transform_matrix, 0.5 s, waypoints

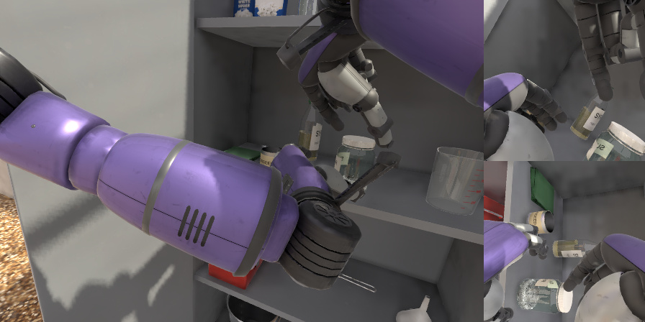R 792 -210 205, 44 -50 -75, 76 66 1, 72, tips 27 15 218, 26 149 219, 11 76 130, -17 70 116, -37 68 105. L 855 -166 76, 91 -32 -27, -39 -88 -25, 134, tips 26 -1 218, 37 -162 220, 7 -162 219, -22 -163 213, -49 -164 188. Camera 217 -215 292, 87 39 -31, 42 -90 6
right matrix: -0.488 0.755 0.437 0.792 0.569 0.655 -0.496 -0.210 -0.661 0.007 -0.750 0.205; gripper: 0.072; thumb: 0.027 0.015 0.218; index: 0.026 0.149 0.219; middle: 0.011 0.076 0.130; ring: -0.017 0.070 0.116; little: -0.037 0.068 0.105
left matrix: 0.152 -0.390 0.908 0.855 -0.335 -0.885 -0.324 -0.166 0.930 -0.255 -0.265 0.076; gripper: 0.134; thumb: 0.026 -0.001 0.218; index: 0.037 -0.162 0.220; middle: 0.007 -0.162 0.219; ring: -0.022 -0.163 0.213; little: -0.049 -0.164 0.188

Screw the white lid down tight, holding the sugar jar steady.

done
